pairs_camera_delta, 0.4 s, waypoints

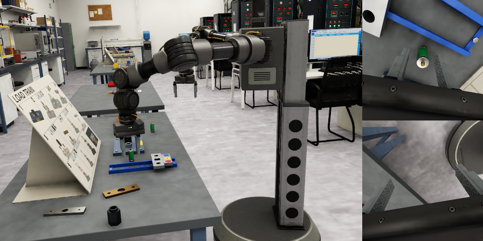R 26 -149 1990, 5 97 25, 96 3 -29, 110. L -195 124 1301, 5 97 25, -92 14 -36, 45. Base. Camera 1242, -5 -97 -25

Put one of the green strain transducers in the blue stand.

R: position x=+0 y=+0 z=+0 | L: position x=+0 y=+0 z=+0 rotation rx=+0.0 ry=+0.0 rz=+0.1 grip=-40
